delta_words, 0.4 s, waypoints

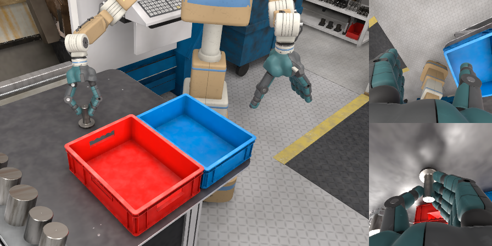R -348 910 1258, 12 93 -35, 95 -1 30, 22, tips 0 -31 180, 43 17 184, 14 17 184, -14 17 184, -43 16 184. L 384 702 1106, 13 99 -1, -94 12 -32, 156, tips 0 97 180, 43 -93 183, 14 -93 183, -14 -93 183, -43 -93 183. Camera 990, 4 61 79, 100 -7 0

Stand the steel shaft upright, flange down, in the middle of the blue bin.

R right 10 up 60 tipaway 0 close 15t500521492i500490496m500490496r500490496l500490496 L right 1 tipaway 0
